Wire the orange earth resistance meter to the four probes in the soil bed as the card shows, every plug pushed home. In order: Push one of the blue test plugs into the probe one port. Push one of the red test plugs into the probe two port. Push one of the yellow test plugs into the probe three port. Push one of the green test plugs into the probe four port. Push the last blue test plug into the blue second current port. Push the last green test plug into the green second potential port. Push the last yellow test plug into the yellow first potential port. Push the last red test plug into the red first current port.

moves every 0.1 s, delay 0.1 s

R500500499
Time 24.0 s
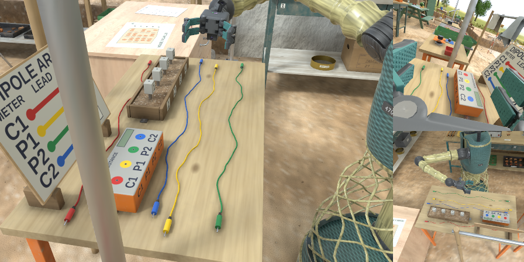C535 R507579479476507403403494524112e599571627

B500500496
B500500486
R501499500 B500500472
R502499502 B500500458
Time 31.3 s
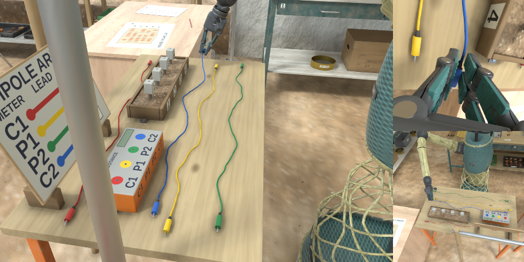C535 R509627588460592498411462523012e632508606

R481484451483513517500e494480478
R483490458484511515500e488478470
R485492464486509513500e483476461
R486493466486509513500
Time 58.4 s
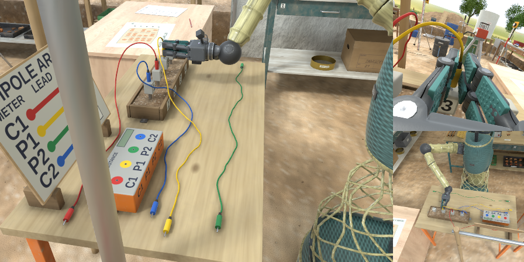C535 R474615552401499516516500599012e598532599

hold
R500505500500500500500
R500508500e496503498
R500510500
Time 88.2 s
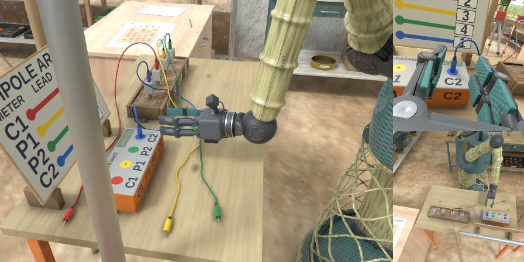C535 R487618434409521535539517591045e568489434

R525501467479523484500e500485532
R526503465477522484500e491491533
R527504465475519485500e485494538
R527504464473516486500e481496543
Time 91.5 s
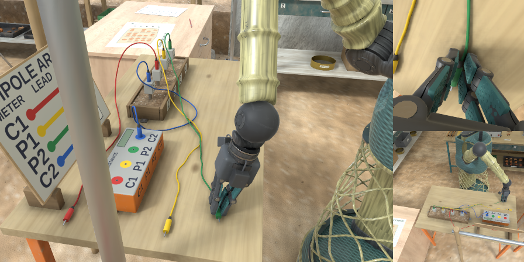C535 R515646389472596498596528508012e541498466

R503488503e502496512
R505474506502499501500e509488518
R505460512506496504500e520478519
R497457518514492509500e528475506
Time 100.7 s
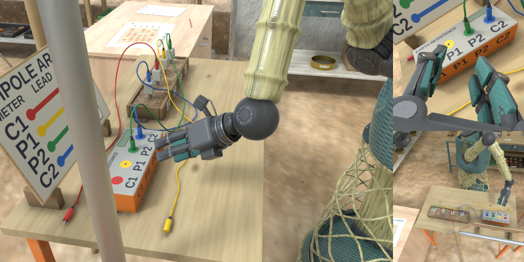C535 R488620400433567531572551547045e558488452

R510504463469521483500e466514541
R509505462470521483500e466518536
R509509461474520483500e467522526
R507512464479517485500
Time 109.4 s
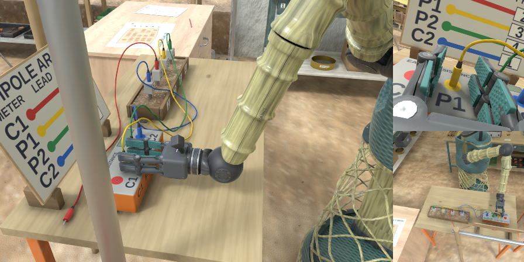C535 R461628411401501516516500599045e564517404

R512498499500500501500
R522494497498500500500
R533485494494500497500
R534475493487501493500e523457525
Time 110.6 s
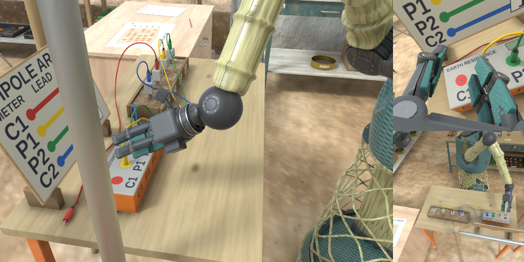C535 R461613398422560516556557560045e555489453

R471501483474523480500e454527543
R470502483476525480500e453535535
R469504482479526479500
R468506482482526480500
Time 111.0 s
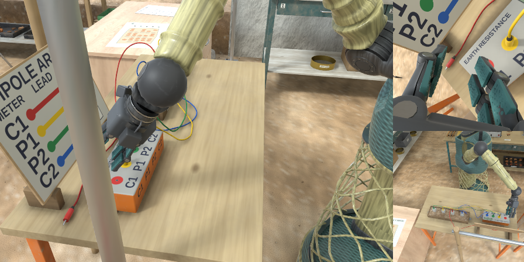C535 R449614390450586512586549512045e535504466

R468514484486524482500
R472519487490520486500
R482520492494513491500
R493516498497506496500
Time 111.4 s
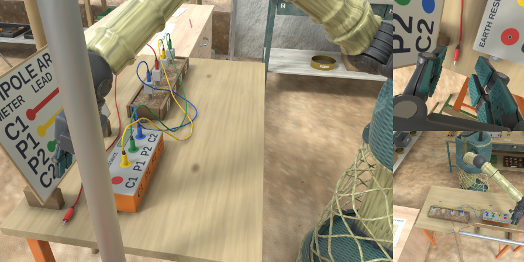C535 R436620383477597508594525474045e523522463

R499507501
hold
hold
hold
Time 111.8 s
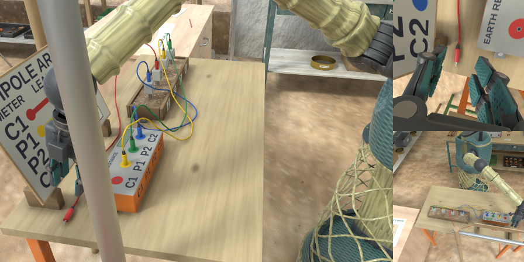C535 R435623383479598507593522471045e522523463

R500500500
hold
R501499499
hold
hold
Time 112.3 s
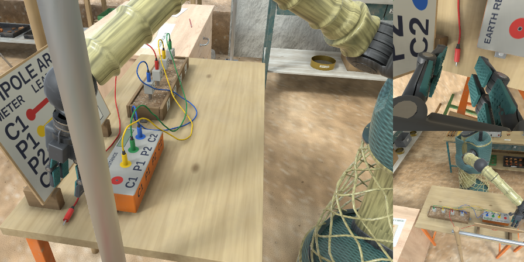C535 R435623383479597507593522471045e522523462

R501499500500500500477
hold
hold
hold
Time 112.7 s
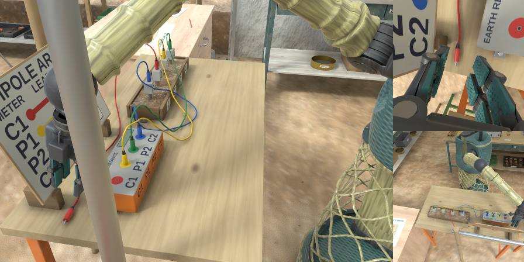C535 R435623383479597507593522471022e522523463

hold
R500505500e497504502
R498512500
R496521501
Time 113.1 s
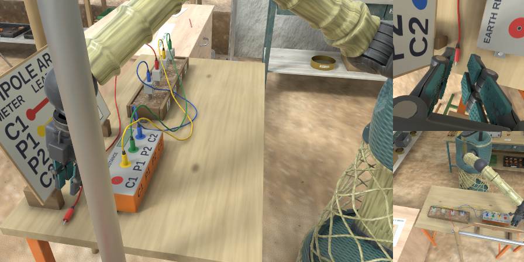C535 R435624383479597507593522471022e522524463

R494528501
R494531501
R494532501
R495527502e493516498
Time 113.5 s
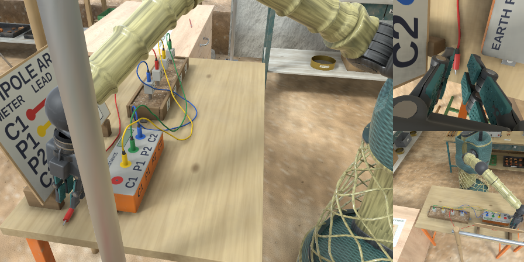C535 R432637383479598507593522471022e518532460

R496521502
R498513501
R499508500
R500504499
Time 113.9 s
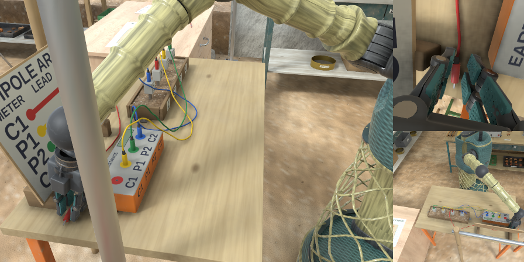C535 R431646384479598507593522471022e516536459

hold
hold
R500501500500500500478
hold
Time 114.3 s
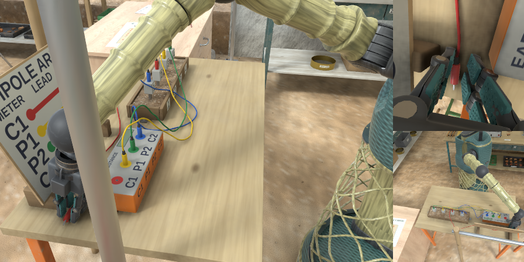C535 R430646384479597507593522471022e516536459

hold
hold
R501498500
R502491499
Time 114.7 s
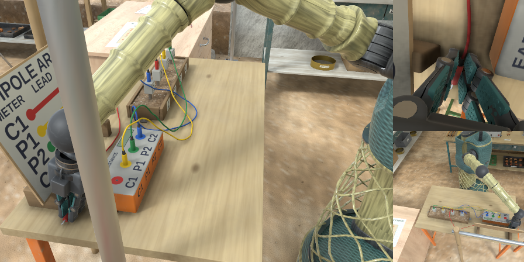C535 R430646384479597507593522471012e516536459

R505479497500500501500
R511463496500499501500
R515454497502494504500e515468508
R515460499508484512500e522461504
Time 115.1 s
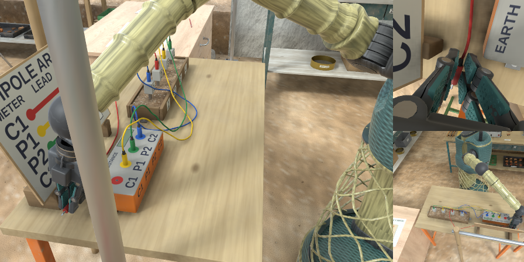C535 R434632383475597506593526475012e521526461

R515472502514475519500e528457495
R514480503518472521500e534458485
R514484504520472521500
R514487505522474520500
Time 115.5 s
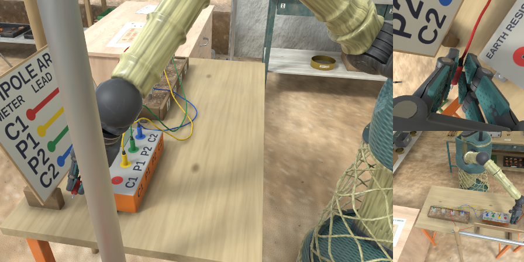C535 R440623384444582512582553522012e535508456

R514489506525476520500e543472456
R514491506528478520500e543481449
R515493506529480520500e542490446
R515493507531483520500e540499444
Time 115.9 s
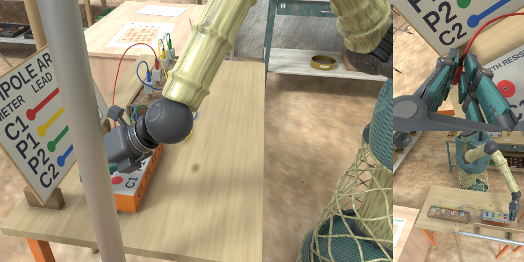C535 R446618388418555515549555568012e554499436

R516494507532486520500e537507443
R517495507534489520500e535515441
R518498508533491519500e532524442
R520504509532494518500e522530449
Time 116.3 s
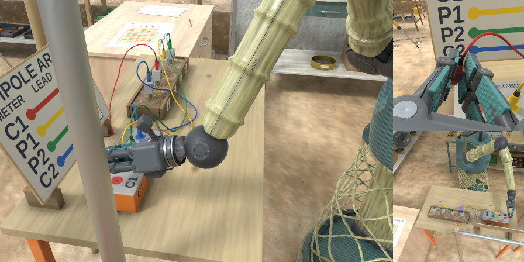C535 R453616391403520516521524595012e569504412

R518509508526497516500e503529468
R510515505516499510500e492525482
R503516502507501504500
R501509501
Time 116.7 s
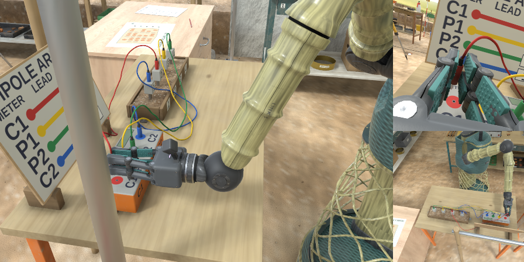C535 R458621394401501516516500599012e570514401

R501502500
R500500500500500500500
R500500500
hold
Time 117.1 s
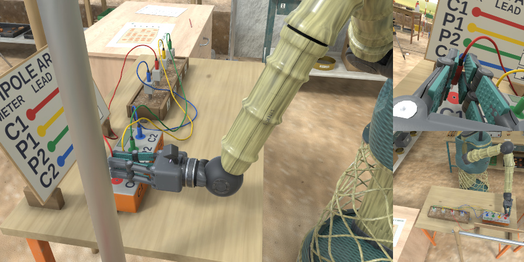C535 R458622394401500516516500599012e569515401

hold
hold
R500504505
R501508508
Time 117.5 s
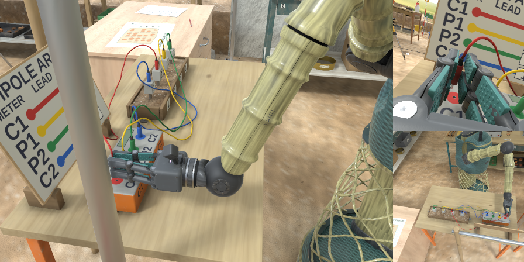C535 R458622394401501516516500599012e569515401

R501508506
R501507502
R501508500
R500509500
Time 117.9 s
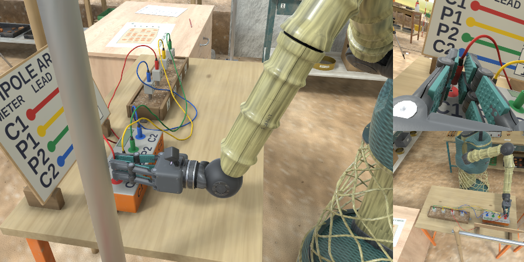C535 R459626396401500516516500599012e568518400

R500506501
hold
hold
R500505500
R500508500
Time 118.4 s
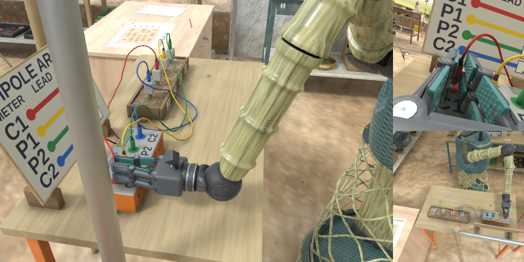C535 R458627396401500516516500599012e567520399

R500509500e495505500
R500509500e495505500
R500511500e495505500
R500511500
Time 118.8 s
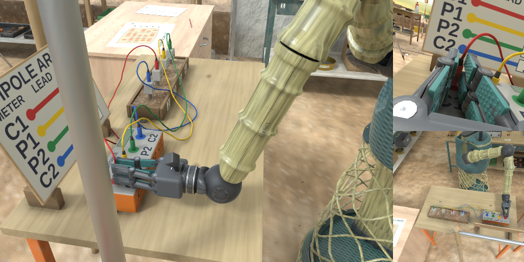C535 R459629396401498516516500599012e566521399

hold
R500507500
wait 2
R500504500
R500501500
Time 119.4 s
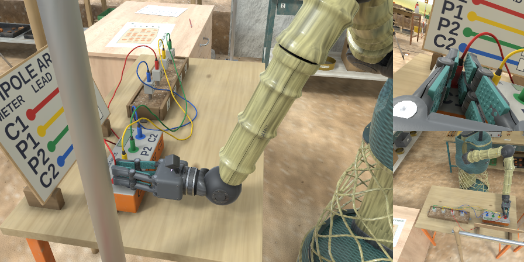C535 R458629396401499516516500599012e565522399

R500499500
R500497500
R500497500500500500500
hold
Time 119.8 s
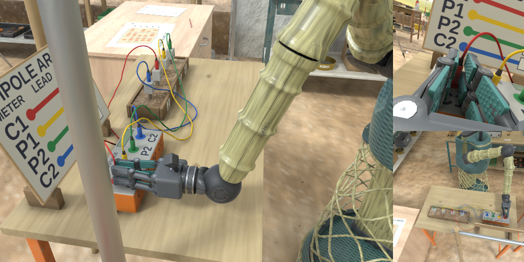C535 R458629396401501516516500599012e566520399

hold
R501499500500500500500
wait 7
R501499500500500500533
hold
hold
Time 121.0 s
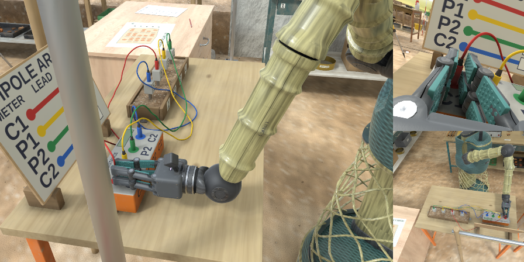C535 R458629396401501516516500599030e566520400

hold
R502500500
R509498498500500501500
R519493496e509492500
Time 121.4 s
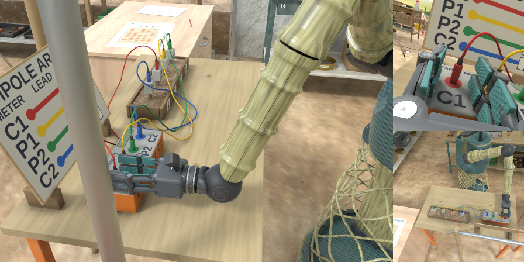C535 R460629396401501516516500599045e567520399

R531483495e507477514
R539471494e516467517
R538457494e532460515
R533447493e528454528
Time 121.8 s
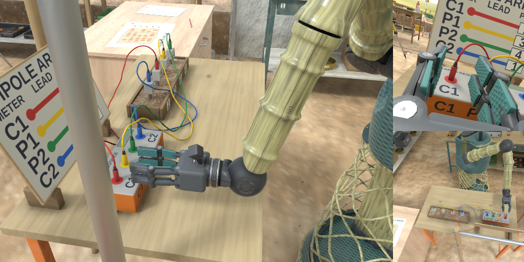C535 R475617393401500516516500599045e576506405

R527444495e520454539
R520450498e523461533
R514464498e522475519
R509476496e516485510
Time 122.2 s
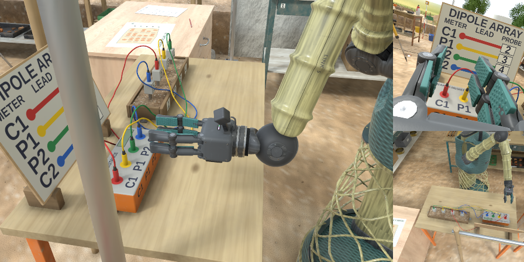C535 R484598392401501516516500599045e583492416

R504490499e507494504
hold
hold
hold
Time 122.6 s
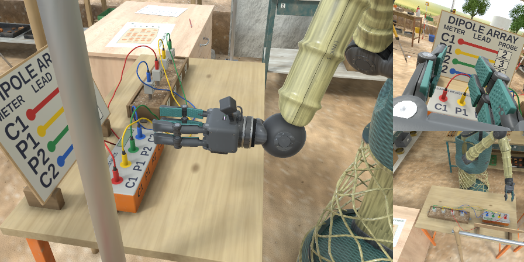C535 R485594392401500516516500599045e587488419

hold
hold
hold
hold
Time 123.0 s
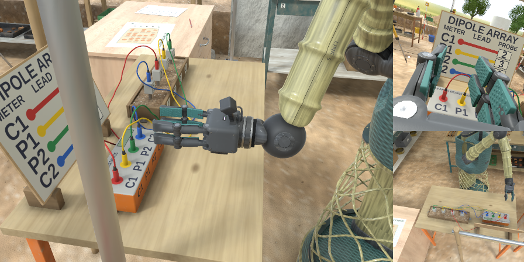C535 R485594392401500516516500599045e587488419

hold
hold
hold
hold
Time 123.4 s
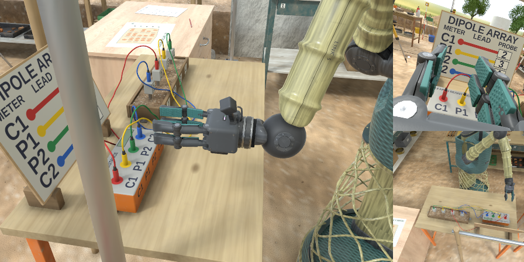C535 R485594392401500516516500599045e587488419

done
